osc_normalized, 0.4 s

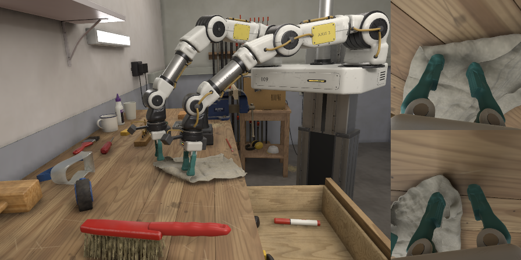R 549 -271 911, 0 1 -100, -42 -91 0, 30. L 561 -99 911, 14 -5 -99, -34 -94 0, 30. Camera 1056 519 1238, -63 -73 -25, -75 66 -5

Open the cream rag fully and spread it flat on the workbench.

[-0.001, 0.002, -0.081, 0.001, 0.001, 0.020, 1.00, 0.004, 0.001, -0.083, -0.005, -0.006, 0.000, 1.00]
